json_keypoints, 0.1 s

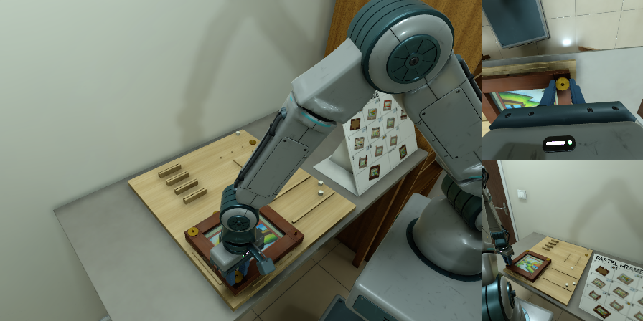R 384 312 80, -1 0 -100, 13 99 0, 27. Base. Camera 140 612 731, 49 -60 -63, -75 -66 4
{"arm": {"points": [385.2, 311.6, 200.4, 381.3, 288.4, 80.4, 387.3, 334.7, 80.4]}, "base": [0.0, 0.0, 0.000]}

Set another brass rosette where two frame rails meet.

{"arm": {"points": [385.2, 311.7, 192.3, 382.9, 301.4, 72.3, 385.6, 321.9, 72.3]}, "base": [0.1, 0.0, 0.000]}
